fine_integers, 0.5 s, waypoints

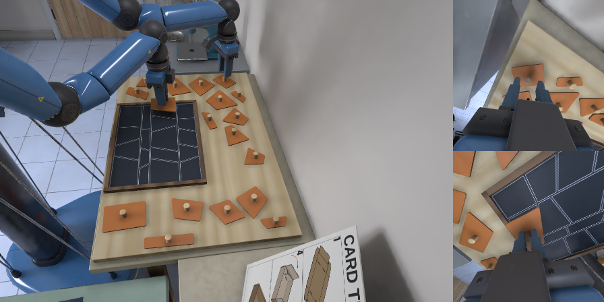R 408 165 74, 0 1 -100, -30 -95 -1, 14. L 641 332 68, 0 0 -100, 34 -94 0, 35. Base. Camera 473 -619 682, 14 66 -74, 99 -14 6
40839,16466,7423,-30995,4752,-32,1351,64094,33180,6834,-30914,-5405,-58,3479,0,0,0

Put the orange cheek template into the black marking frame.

40764,16613,4555,-31005,4747,-25,3,64047,33178,4085,-30914,-5402,-45,3479,-7,-12,-1
